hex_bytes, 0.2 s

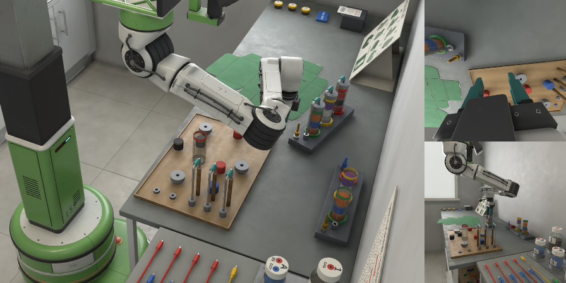R 300 1143 1438, 0 100 0, -32 0 -95, 56. Base. Camera 2121, 4 65 76, 100 -6 0

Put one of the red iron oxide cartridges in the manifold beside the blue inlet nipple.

5D16DA8B97F67F04E5671800800800
